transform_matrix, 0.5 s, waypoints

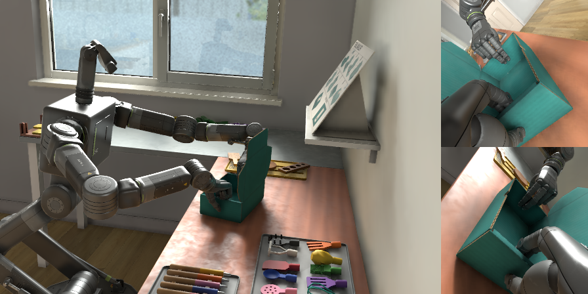R 576 -132 42, 25 14 -96, 30 93 22, 3, tips 15 41 122, 24 59 124, 9 59 125, -10 43 56, -22 42 51. L 647 100 42, 11 -26 -96, 28 93 -22, 4, tips 16 -40 122, 24 -58 124, 7 -59 125, -10 -43 56, -22 -42 51. Base. Camera 729 -1595 731, -10 95 -30, 99 12 4
right matrix: -0.921 0.303 0.246 0.576 0.344 0.928 0.143 -0.132 -0.185 0.216 -0.959 0.042; gripper: 0.003; thumb: 0.015 0.041 0.122; index: 0.024 0.059 0.124; middle: 0.009 0.059 0.125; ring: -0.010 0.043 0.056; little: -0.022 0.042 0.051
left matrix: -0.955 0.279 0.105 0.647 0.244 0.934 -0.261 0.100 -0.171 -0.223 -0.960 0.042; gripper: 0.004; thumb: 0.016 -0.040 0.122; index: 0.024 -0.058 0.124; middle: 0.007 -0.059 0.125; ring: -0.010 -0.043 0.056; little: -0.022 -0.042 0.051
base: 0.000 0.000 0.000

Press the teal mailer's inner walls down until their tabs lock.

right matrix: -0.922 0.303 0.242 0.576 0.343 0.928 0.144 -0.132 -0.181 0.216 -0.960 0.040; gripper: 0.010; thumb: 0.015 0.037 0.122; index: 0.024 0.063 0.124; middle: 0.009 0.063 0.126; ring: -0.011 0.043 0.056; little: -0.021 0.042 0.052
left matrix: -0.956 0.276 0.099 0.646 0.243 0.935 -0.260 0.099 -0.164 -0.225 -0.960 0.040; gripper: 0.010; thumb: 0.016 -0.036 0.123; index: 0.024 -0.062 0.125; middle: 0.007 -0.063 0.125; ring: -0.010 -0.043 0.055
